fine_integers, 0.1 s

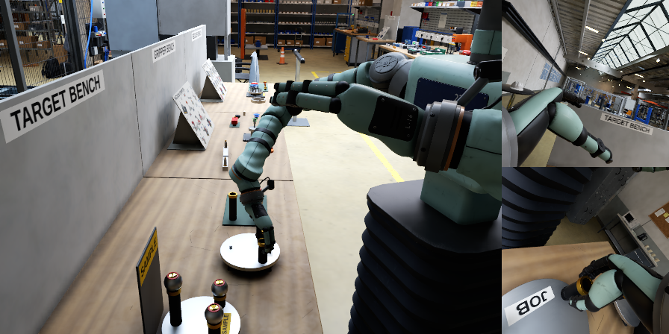R 381 -195 83, 0 0 -100, -10 100 0, 33, tips 13 16 105, 20 62 106, 5 62 105. L 482 240 569, 19 -95 -23, -92 -10 -38, 81, tips 13 10 103, 18 -89 104, 3 -89 105. Base. Camera 678 619 672, -28 -88 -39, -96 29 2
38110,-19474,8298,1561,-31358,54,3268,1282,1645,10487,2019,6165,10575,536,6182,10522,48166,23951,56918,13236,-16149,14640,8060,1268,1026,10333,1783,-8897,10428,342,-8946,10526,0,0,0

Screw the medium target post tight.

38106,-19411,8352,9216,-30020,20,3298,1279,1580,10489,2074,6215,10573,537,6188,10519,48263,23957,56879,13230,-16128,14639,8060,1267,1024,10334,1784,-8896,10429,342,-8945,10527,4,6,2
